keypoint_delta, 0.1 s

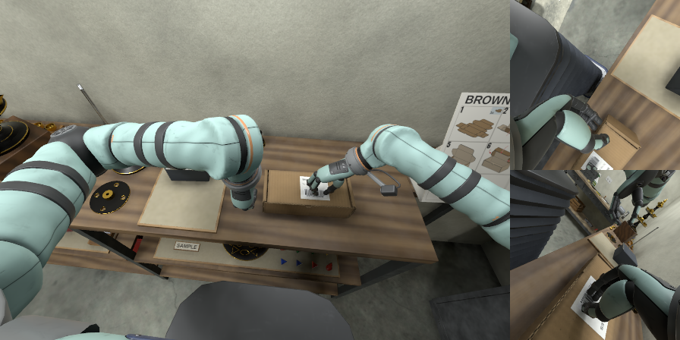R 171 498 294, -2 100 0, -100 -2 8, 13, tips 13 27 104, 18 52 105, 4 52 105. L -12 400 254, 24 67 71, 7 -74 67, 17, tips 13 -25 104, 18 -54 105, 4 -54 106. Base. Head 6 50. Camera 575, -1 81 59, 100 1 0

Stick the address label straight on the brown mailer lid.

R516496519504500499495500500t500499500i500499500m500500500 L501500501500503496501497502t500500500i500500500m500500500 B500500500
